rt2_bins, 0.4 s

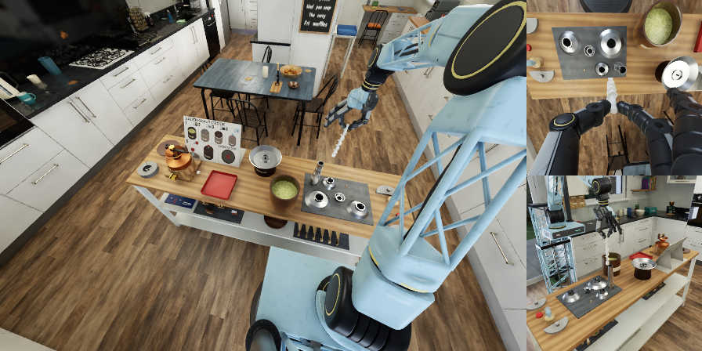R 768 -10 472, 1 7 -100, 8 99 7, 6, tips 0 -17 175, 30 96 176, 0 13 177, -30 95 176. Base. Camera 12 220 994, 58 14 -80, 23 -97 0

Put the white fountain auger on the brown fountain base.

0 133 202 108 128 129 122 255 128 128 128 128 128 128 128 128 128 128 128 128 128 128 128
